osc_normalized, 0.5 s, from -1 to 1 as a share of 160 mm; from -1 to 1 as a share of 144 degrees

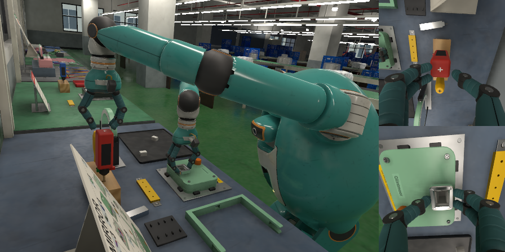R 416 3 64, 0 -1 -100, 88 48 0, 38, tips 0 -28 145, 12 27 147, -12 27 147. L 646 147 249, 1 0 -100, 88 48 1, 35, tips 0 27 145, 12 -25 146, -12 -25 146. Base. Camera 447 816 483, -5 -95 -31, -100 2 9

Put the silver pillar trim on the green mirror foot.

[-0.002, 0.003, -0.031, 0.000, 0.000, 0.000, 0.63, 0.000, 0.000, 0.000, 0.000, 0.000, 0.000, 0.000, 0.000, 0.000, 0.000, 0.000, 0.000, 0.000, 0.000, 0.000, 0.44, 0.000, 0.000, 0.000, 0.000, 0.000, 0.000, 0.000, 0.000, 0.000, 0.000, 0.000, 0.000]
